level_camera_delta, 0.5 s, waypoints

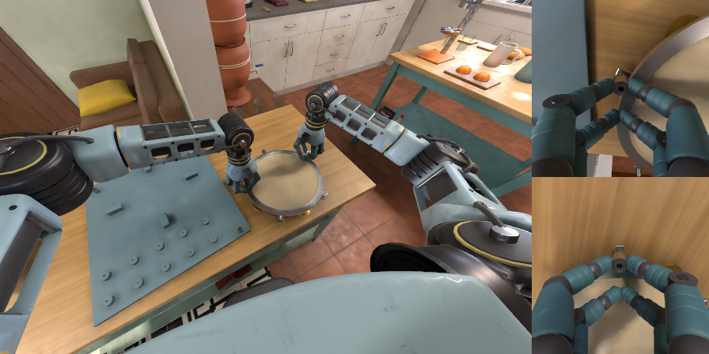R 149 487 447, -1 100 -1, 71 0 -70, 9, tips 19 -14 130, 19 12 130, -19 6 128, -19 -5 129. L -70 487 311, 0 100 0, 81 0 59, 9, tips 18 13 130, 19 -12 130, -19 -6 128, -19 6 128. Base. Head -18 54. Camera 552, 0 82 58, 100 0 0

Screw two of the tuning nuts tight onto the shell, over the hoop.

R496501521500643500491t500510496i499482492m500488494r500512494 L479499501500640500491t500491497i500515493m500509496r500491496 B500500500
